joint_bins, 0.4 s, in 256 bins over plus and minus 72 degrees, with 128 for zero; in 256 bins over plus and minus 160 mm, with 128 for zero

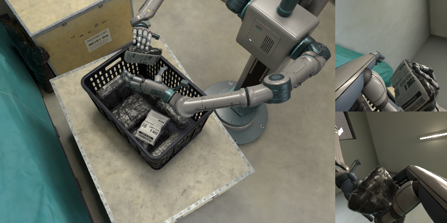R joints 132 69 36 95 78 -64 -139, 616 -230 418, 74 65 -15, -12 36 93, 80, tips 17 -6 122, 21 90 123, 3 88 123, -12 90 119, -28 85 105. L joints 106 6 55 53 72 -51 -30, 642 -187 393, -39 -92 -7, -88 39 -26, 93, tips 15 37 105, 21 -131 99, 4 -132 103, -13 -133 99, -32 -124 76. Torso joints 639. Camera 975 313 1256, -29 -31 -90, -76 65 2

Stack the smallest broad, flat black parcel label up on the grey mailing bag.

128 128 128 128 128 128 128 179 128 128 128 128 128 128 128 128 128 128 128 128 128 128 128 120 115 129 103 124 107 152 255 128 128 128 128 128 128 128 128 128 128 128 128 128 128 128 128
